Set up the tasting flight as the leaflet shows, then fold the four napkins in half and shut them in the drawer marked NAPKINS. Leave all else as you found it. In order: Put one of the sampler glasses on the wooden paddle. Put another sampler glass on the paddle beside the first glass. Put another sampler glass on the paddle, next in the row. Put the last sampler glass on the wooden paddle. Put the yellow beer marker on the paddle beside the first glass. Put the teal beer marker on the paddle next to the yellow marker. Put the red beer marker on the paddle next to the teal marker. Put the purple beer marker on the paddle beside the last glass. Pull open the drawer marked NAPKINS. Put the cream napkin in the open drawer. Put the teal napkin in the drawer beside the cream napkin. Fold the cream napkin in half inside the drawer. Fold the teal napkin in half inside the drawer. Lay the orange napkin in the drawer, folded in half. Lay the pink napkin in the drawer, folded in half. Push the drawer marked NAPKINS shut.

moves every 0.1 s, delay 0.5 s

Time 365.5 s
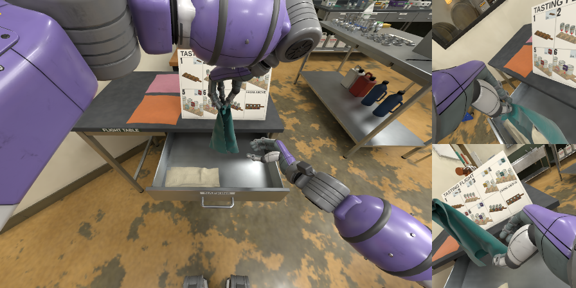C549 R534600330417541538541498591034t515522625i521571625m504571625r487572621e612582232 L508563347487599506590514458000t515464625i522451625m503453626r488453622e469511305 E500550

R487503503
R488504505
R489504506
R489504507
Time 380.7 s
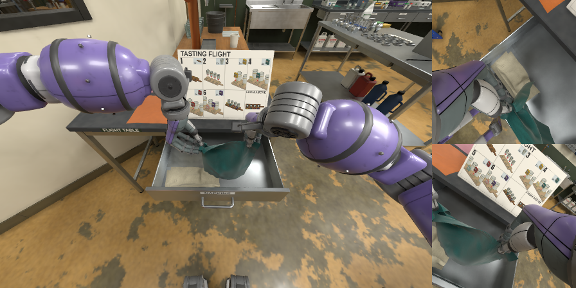C549 R526587325499600500500500600000t514542626i522551626m503550626r487547622e596565286 L486592326563578495578437494000t515464625i522451625m503453626r488453622e409529293 E500550

R500516495 L497516494
R503515497 L502516496
R505514499 L505515498
R508512499 L507513499
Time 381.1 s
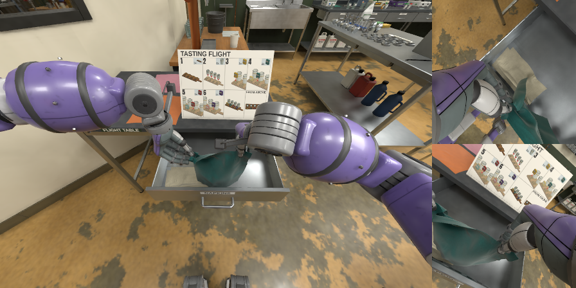C549 R521592320500600500500500600000t514542626i522551626m503550626r487547622e592570286 L480598320567574492574433492000t515464625i522451625m503453626r488453622e402533287 E500550

R511509499 L509511499
R515505500 L513507500e510501509
R518502501 L517503500
R519501501 L518501501
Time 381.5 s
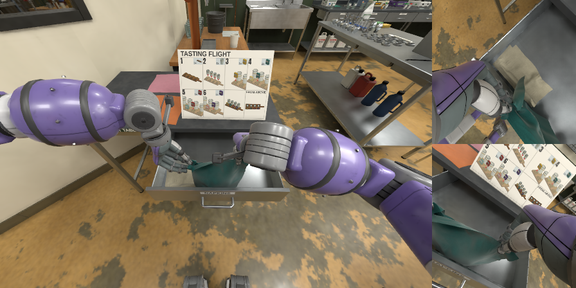C549 R521598318500600500500500600000t514542626i522551626m503550626r487547622e593572284 L480604318567574492574433492000t515464625i522451625m503453626r488453622e402536287 E500550

R519501500 L519501500
R518500500e518489488 L519500500
R519500500e518487488 L519500500
R519500500 L518500500
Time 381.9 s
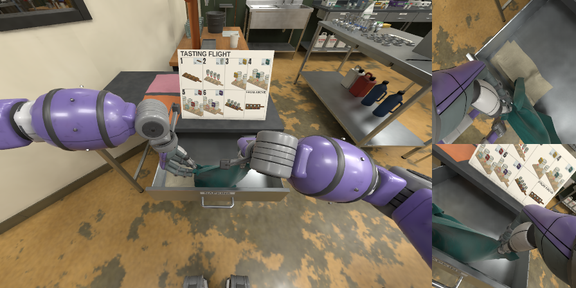C549 R525602318500600500500500600000t514542626i522551626m503550626r487547622e598572280 L484609318567574492574433492000t515464625i522451625m503453626r488453622e405538290 E500550

R519501500 L519500500
R518500500 L519500500
R518500501 L519501500
R519500501 L519501500
